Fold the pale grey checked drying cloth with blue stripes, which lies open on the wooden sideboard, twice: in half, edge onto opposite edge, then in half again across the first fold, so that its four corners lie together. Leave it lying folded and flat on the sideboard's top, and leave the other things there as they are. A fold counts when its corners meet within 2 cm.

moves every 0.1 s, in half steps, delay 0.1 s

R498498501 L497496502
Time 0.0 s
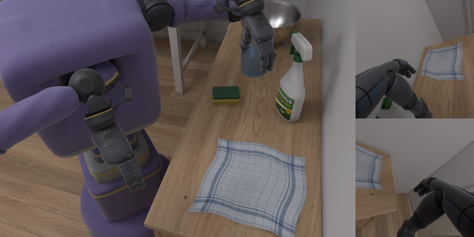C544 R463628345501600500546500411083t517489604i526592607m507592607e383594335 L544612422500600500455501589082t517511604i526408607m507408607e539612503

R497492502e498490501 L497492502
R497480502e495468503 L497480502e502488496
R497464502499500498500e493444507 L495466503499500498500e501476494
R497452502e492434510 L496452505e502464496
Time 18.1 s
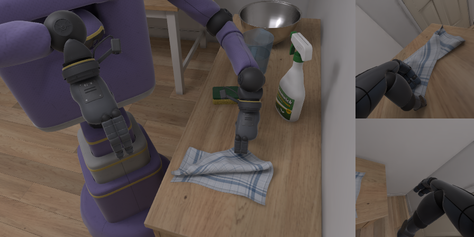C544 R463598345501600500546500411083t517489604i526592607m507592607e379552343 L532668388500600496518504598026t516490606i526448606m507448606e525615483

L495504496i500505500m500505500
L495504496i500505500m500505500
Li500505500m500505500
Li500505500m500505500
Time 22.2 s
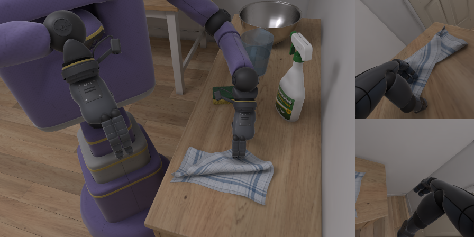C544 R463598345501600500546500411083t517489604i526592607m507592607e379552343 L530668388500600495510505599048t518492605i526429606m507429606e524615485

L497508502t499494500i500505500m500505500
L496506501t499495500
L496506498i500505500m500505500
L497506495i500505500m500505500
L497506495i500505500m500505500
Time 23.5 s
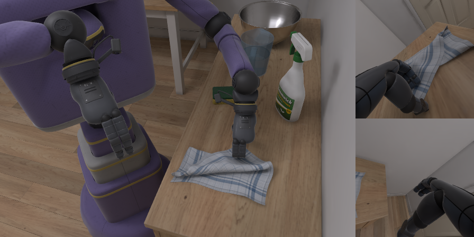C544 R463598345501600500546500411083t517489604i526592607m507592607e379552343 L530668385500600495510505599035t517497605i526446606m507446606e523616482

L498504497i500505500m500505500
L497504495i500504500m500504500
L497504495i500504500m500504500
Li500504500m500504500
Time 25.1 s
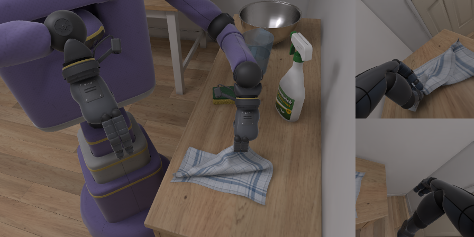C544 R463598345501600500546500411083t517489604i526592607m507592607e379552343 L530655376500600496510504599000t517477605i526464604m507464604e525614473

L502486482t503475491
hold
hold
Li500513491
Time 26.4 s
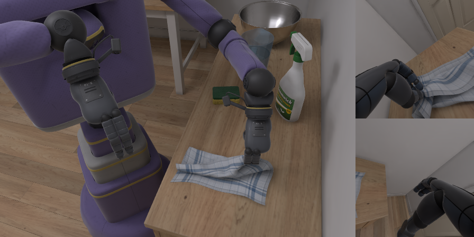C544 R464598345501600500546500411083t517489604i526592607m507592607e379552343 L535654364500600498509502600000t517476605i526464604m507464604e525613461

L522534457502500499500
L514534471502500499500
L507530486
L501524494
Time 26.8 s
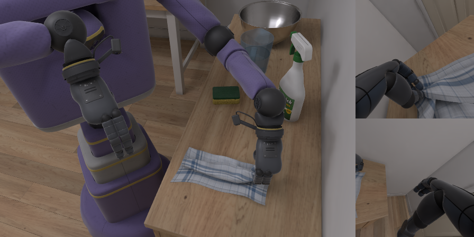C544 R464598345501600500546500411083t517489604i526592607m507592607e379552343 L539662355500600500508500600000t517476605i526464604m507464604e521612448

L498514501
hold
hold
L498496501
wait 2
L497496499t502481494i500505495m500499499
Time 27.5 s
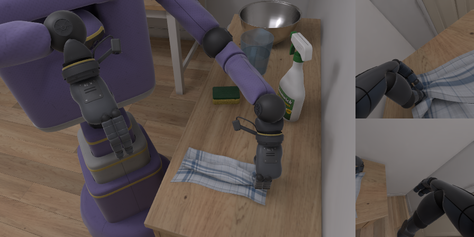C544 R463598345501600500546500411083t517489604i526592607m507592607e379552343 L539665354500600500508500600000t517476605i526464604m507464604e520612446

L498496497t501492499i500490501m500487502
L497496495t500501501i500484502m500482503
L497496492t500504501i500480502m500485501
L497496485i500485501m500486501
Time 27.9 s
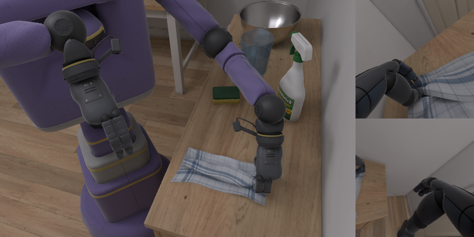C544 R463598345501600500546500411083t517489604i526592607m507592607e379552343 L539665353500600500508500600006t517473605i526451606m507451606e520612445

L496494479i500493500m500493500
L496494476
L498490475
L497480481
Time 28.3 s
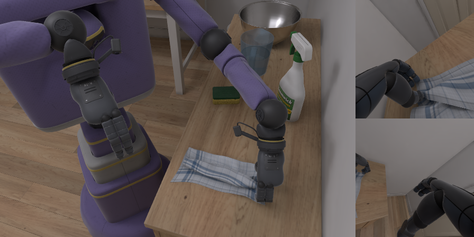C544 R463598345501600500546500411083t517489604i526592607m507592607e379552343 L539665348500600500508500600020t517478605i526442606m507442606e518610440

L495466489
L485454510500498500500
L476444528500494500500
L463448549500492500500
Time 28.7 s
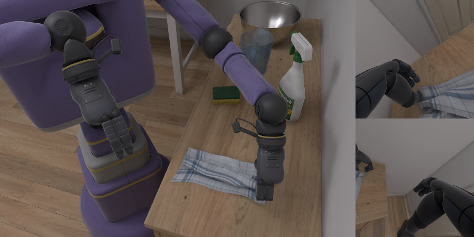C544 R463598345501600500546500411083t517489604i526592607m507592607e379552343 L537657348500600500507500600020t517478605i526442606m507442606e519608439

L452452561500492500500
L442462572500492500500
L437468578500492500500
L441486573500494500500
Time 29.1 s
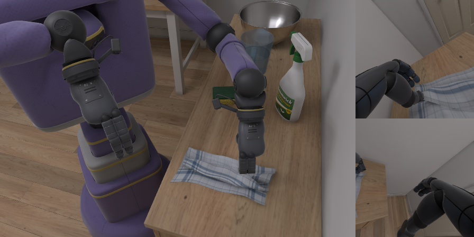C544 R463598345501600500546500411083t517489604i526592607m507592607e379552343 L527648362500600500500500600020t517478605i526442606m507442606e523613455

L452506558500496500500
L470512537
L486504514
L497498502
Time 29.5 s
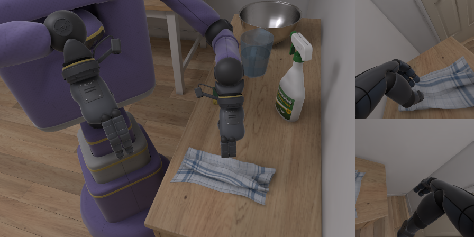C544 R463598345501600500546500411083t517489604i526592607m507592607e379552343 L519648372500600500497500600020t517478605i526442606m507442606e523616468

L498498501
Lt500499500
L485500510500498500500t500495500i500504500m500504500
L465506526500492500500
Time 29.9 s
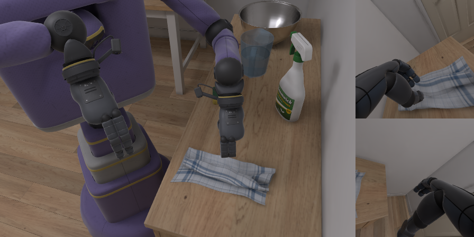C544 R464598345501600500546500411083t517489604i526592607m507592607e379552343 L519648373500600500497500600020t517477605i526442606m507442606e523616469

L446514541500486500500t500495500i500504500m500504500
L434522549500480500500t500498500
L430536547500478500500t501493498i500504498m500502499
L431550541500478500500t500499500i500501500m500501500
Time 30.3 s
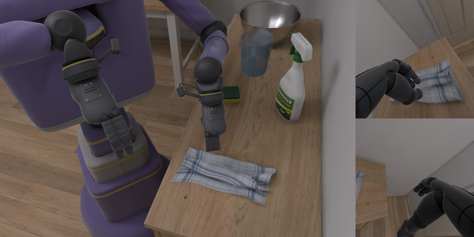C544 R463598345501600500546500411083t517489604i526592607m507592607e379552343 L508653381500600500485500599010t517472605i526446606m507446606e519621476

L442554522500484500500t501492497i500506498m500503499
L459548496500492500500t501485495i500510496m500505499
L473532475t499503501i500499501m500499501
L480512463t500499500i500502500m500499501
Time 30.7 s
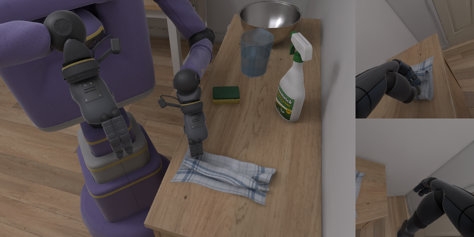C544 R463598345501600500546500411083t517489604i526592607m507592607e379552343 L497664384499600500475499597000t518462602i526452604m507452604e509628480

L482500459t499509503i500497502m500497502
L484496458
L483496456
L483496456499500498500
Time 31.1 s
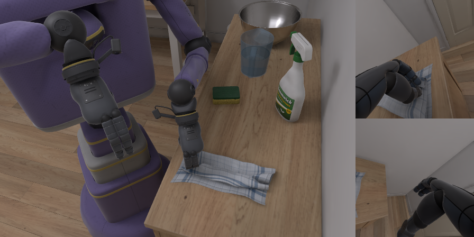C544 R463598345501600500546500411083t517489604i526592607m507592607e379552343 L493665375499600500475499597005t517470605i526449606m507449606e505630471

L484496458
L482496459
L482494459
L484494458
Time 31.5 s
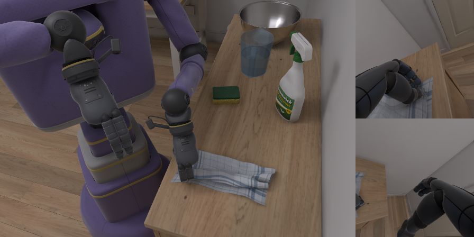C544 R463598345501600500546500411083t517489604i526592607m507592607e379552343 L490664365500600500475500597007t517471606i526449606m507449606e501631462

L487484466
L490468478
L492456488
L495452496
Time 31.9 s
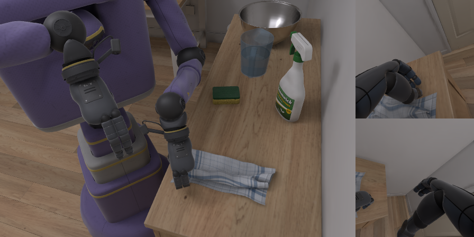C544 R463598345501600500546500411083t517489604i526592607m507592607e379552343 L487660358500600500475500597007t517471606i526449607m507449607e499630454

L497456502500490500500
L498470511500478500500
L498482518501470502500
L499488520501468502500
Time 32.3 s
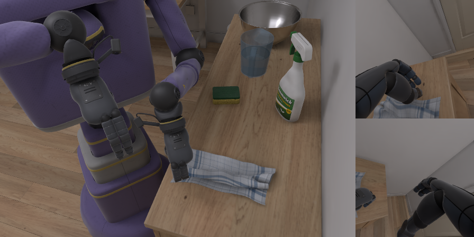C544 R463598345501600500546500411083t517489604i526592607m507592607e379552343 L487653359499600501465499594007t517471606i526449607m507449607e498629451

L498492518501466502500
L497496521503466501500e488504496
L497498521503468501500e501498494
L501496519500468500500e501498494
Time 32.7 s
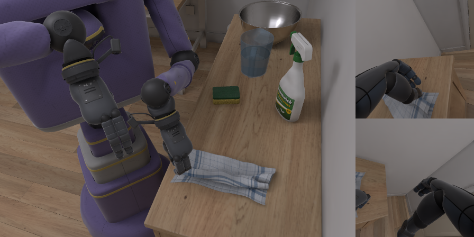C544 R463598345501600500546500411083t517489604i526592607m507592607e379552343 L487652364497600502443496582007t517471606i526449607m507449607e494631452

L499498517501468502500e496498493
L498500518503468501500e499496491
L499500520503468501500e497498492
L500502522501468502500e488504496
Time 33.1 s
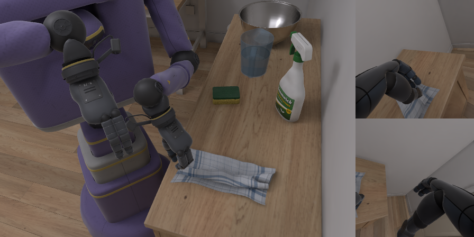C544 R463598345501600500546500411083t517489604i526592607m507592607e379552343 L487652367496600503425495566007t517471606i526449607m507449607e494631451

L497506521501468502500
L497512521501470502500
L497512517500480500500
L498504508502492499500
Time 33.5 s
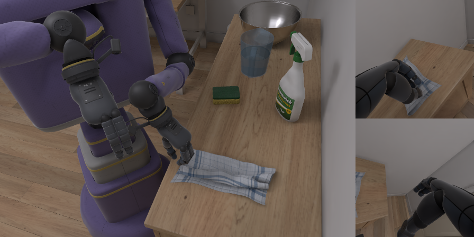C544 R463598345501600500546500411083t517489604i526592607m507592607e379552343 L487654372493600503412493547007t517471606i526449607m507449607e490632451

hold
hold
L501498502500504500500
L511498505497516499500
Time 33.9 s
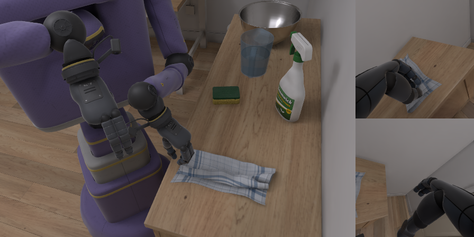C544 R463598345501600500546500411083t517489604i526592607m507592607e379552343 L487655372494600504411493546007t517471606i526449607m507449607e489633451

L520498508496528498500
L521498510496534498500
L519498507496536501500
L517498508496536501500
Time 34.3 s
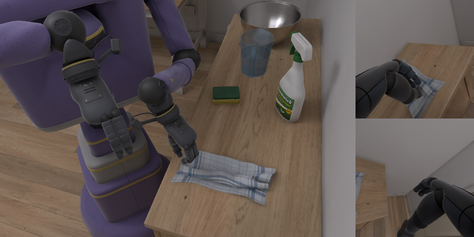C544 R463598345501600500546500411083t517489604i526592607m507592607e379552343 L491655373496600502423495563007t517471606i526449607m507449607e495632456

L517498508496536498500
L516498506496536498500
L516498506496536498500e547480527
L516498506496536498500
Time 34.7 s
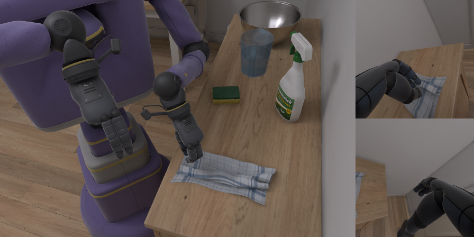C544 R463598345501600500546500411083t517489604i526592607m507592607e379552343 L494655374497600499443499582007t517471606i526449607m507449607e504630463

L516498506496536501500
L514500507496536501500
L514500507496534498500
L516500506496534498500
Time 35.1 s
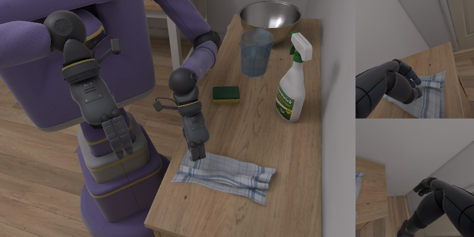C544 R463598345501600500546500411083t517489604i526592607m507592607e379552343 L498655375498600496467503594007t517471606i526449607m507449607e513625469

L516502506496536498500
L514504507497536499500
L514504507496536501500
L519504507494536499500
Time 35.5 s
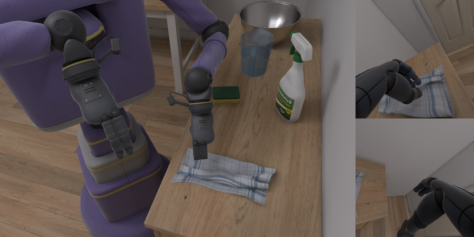C544 R463598345501600500546500411083t517489604i526592607m507592607e379552343 L501656376498600494494506600007t517471606i526449607m507449607e520620474

L519506507496536498500
L516512506496534498500
L516520506496532498500
L513532506497520499500
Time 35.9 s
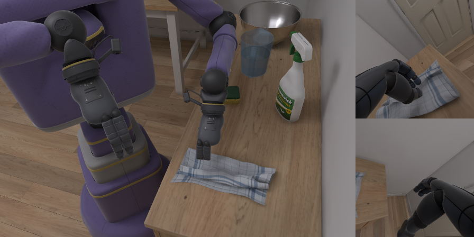C544 R464598345501600500546500411083t517489604i526592607m507592607e379552343 L505659377498599490520510597007t517471606i526449607m507449607e527613476

L511538505
L502534503
L498524501
hold
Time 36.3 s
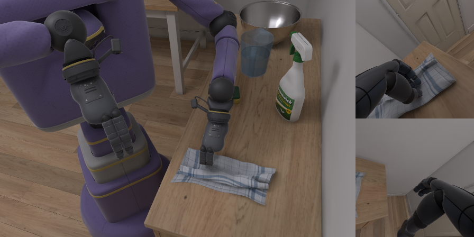C544 R464598345501600500546500411083t517489604i526592607m507592607e379552343 L507666377497599489526511596007t517471606i526449607m507449607e527613476

L498504504
hold
hold
L497504499504500499500t501513500i500488500m500488500
L496502498506500498500t501529499i500476500m500480500
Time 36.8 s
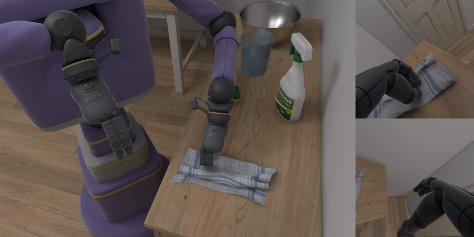C544 R463598345501600500546500411083t517489604i526592607m507592607e379552343 L507667377497599490526511596007t516471605i526448607m507448607e527613476

L495502496t501545497i500467500m500467500
L496502498t502546493i500470500m500473500
L496504501502500499500t502538488i500480499m500481499
L496502498t501524488i500490499m500489499
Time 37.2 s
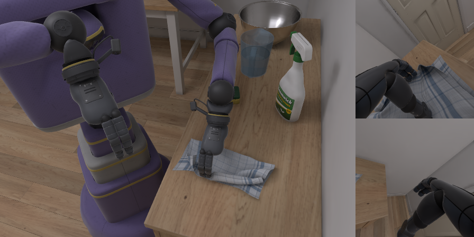C544 R463598345501600500546500411083t517489604i526592607m507592607e379552343 L507667376498600492526508596082t518513603i526414607m507414607e526614474

L497498495t500514491m500496499
L497494495t498493503
L497494495t498486507
L497496495t498485508
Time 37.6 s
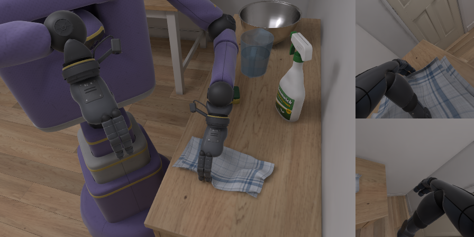C544 R464598345501600500546500411083t517489604i526592607m507592607e379552343 L507667375498600492526508596082t518524598i526408606m507408606e526614472

L497496495
L497496495t500495502
L497498495
L495498496t500497501
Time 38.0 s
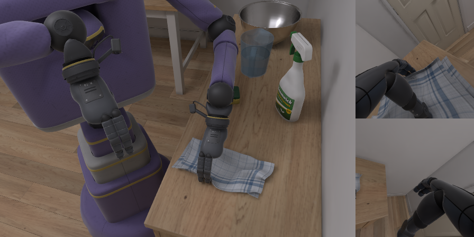C544 R463598345501600500546500411083t517489604i526592607m507592607e379552343 L506667373498600492526508596082t517512604i526408606m507408606e525614471

L495498496
L497498495
L497498495
L497498495
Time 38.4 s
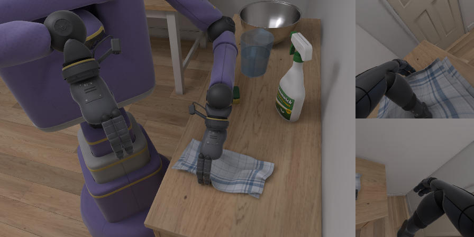C544 R463598345501600500546500411083t517489604i526592607m507592607e379552343 L506667372498600492526508596082t517511604i526408606m507408606e525615470

L497498495
L497498495
L497498495
L497498495
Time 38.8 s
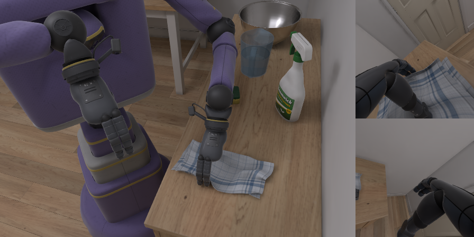C544 R463598345501600500546500411083t517489604i526592607m507592607e379552343 L506667371498600492526508596082t517511604i526408606m507408606e525615469

L497498495
L497498495
L497498495
L495498496
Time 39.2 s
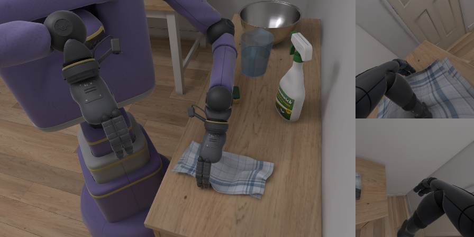C544 R463598345501600500546500411083t517489604i526592607m507592607e379552343 L505667369498600492526508596082t517511604i526408606m507408606e524615468

L495498496
L497498495
L497500495
L497496495t501498500
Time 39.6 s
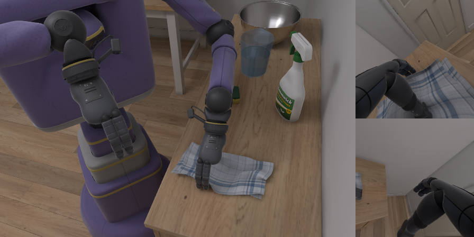C544 R463598345501600500546500411083t517489604i526592607m507592607e379552343 L505667368498600492526508596082t517511604i526408606m507408606e524616466

L497486495
L496472498
L498458501t500501500
L500452507
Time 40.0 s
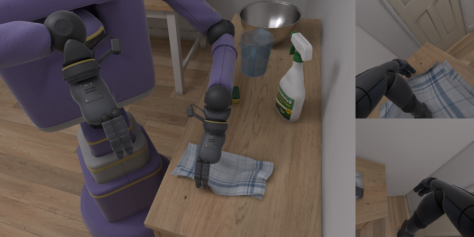C544 R464598345501600500546500411083t517489604i526592607m507592607e379552343 L504663367498600492526508596082t517509604i526408606m507408606e524615466

L502454513
L502462518t500501500
L499476513
hold
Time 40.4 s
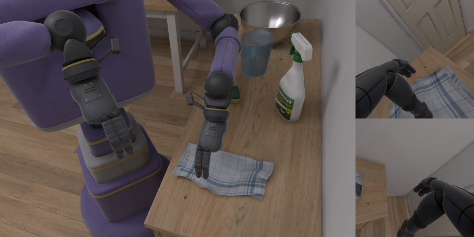C544 R463598345501600500546500411083t517489604i526592607m507592607e379552343 L505655370498600492526508596082t517511604i526408606m507408606e527612468

L498498501
hold
L500498500502500499500
L514504496512502497500
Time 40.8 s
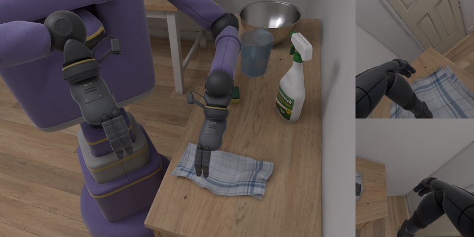C544 R463598345501600500546500411083t517489604i526592607m507592607e379552343 L505655370498600492526508596082t517511604i526408606m507408606e528612468

L528510488523504494500
L532516486528504491500
L527522489528504491500
L518528495520504494500
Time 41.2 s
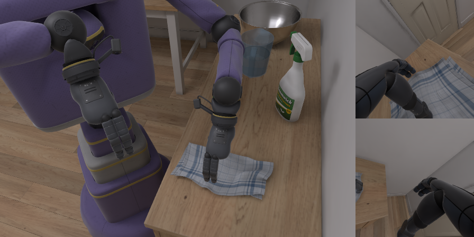C544 R464598345501600500546500411083t517489604i526592607m507592607e379552343 L511659368503600509529491595082t517511604i526408606m507408606e528610461

L511530498512502497500
L503528501
L498518501
L495508503499502498500
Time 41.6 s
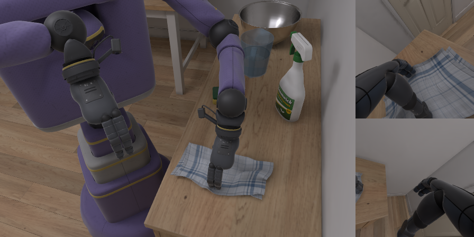C544 R463598345501600500546500411083t517489604i526592607m507592607e379552343 L513665368505598517530482594082t517511604i526408606m507408606e526610455

L493502504499506498500
L489502505502508499500
L486502507503510501500
L486502507503510501500
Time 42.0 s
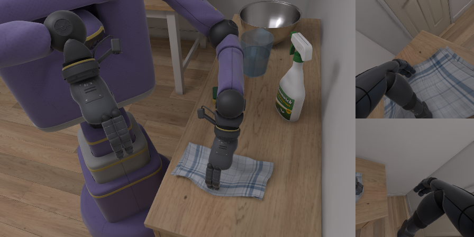C544 R463598345501600500546500411083t517489604i526592607m507592607e379552343 L512665368506599516534483593082t517511604i526408606m507408606e525610455

L488502508502508499500m500500501
hold
hold
hold
L492484506502498499500t500488501i500513500m500513500
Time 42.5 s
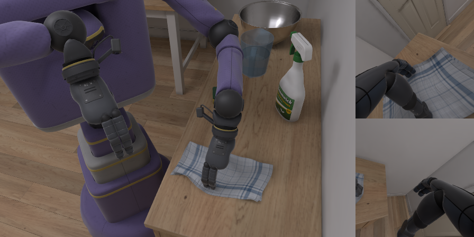C544 R463598345501600500546500411083t517489604i526592607m507592607e379552343 L511665368506599515538483591082t517511604i526407607m507407607e525610455

L487466506502492499500e511488502
L484460506499480498500t500486501i500511500m500511500
L483466507497470499500t500487500i500511500m500511500
L481474508497466499500t500488500i500512500m500512500
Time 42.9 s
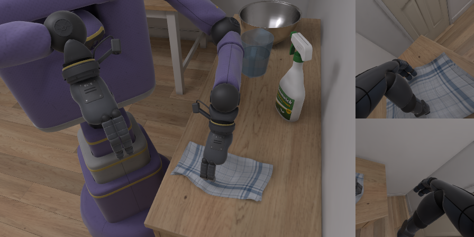C544 R464598345501600500546500411083t517489604i526592607m507592607e379552343 L509660369506599516531483594064t517499605i526419607m507419607e527609456

L481478508496466498500t499500500i500504500m500504500
L479482509496466498500t500492499i500505499m500502499
L479484509497464499500t500497500i500504500m500504500
L478486507497464499500t500491500i500507499m500504500
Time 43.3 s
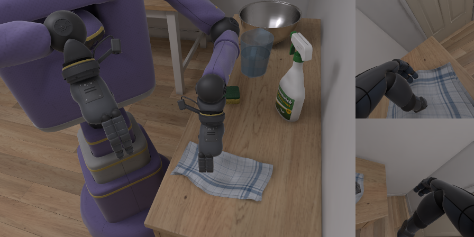C544 R463598345501600500546500411083t517489604i526592607m507592607e379552343 L505656371502599515506485599048t517491606i526428607m507428607e526611459

L478488507498466497500t500499500i500503500m500503500
L479490509498466497500t500491499i500506499m500503500
L478490507496466498500t500502500i500500501m500500501
L478490507497466499500i500499500m500499500
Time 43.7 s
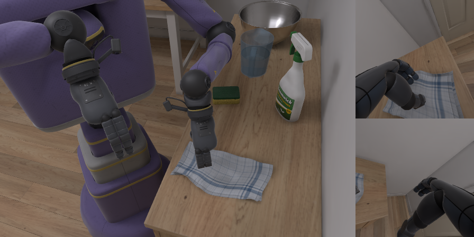C544 R463598345501600500546500411083t517489604i526592607m507592607e379552343 L501654372499599514479487597035t517484605i526433606m507433606e523614460

L478492507497466499500
L479492509496466498500
L478494510496466498500
L478494510496466498500
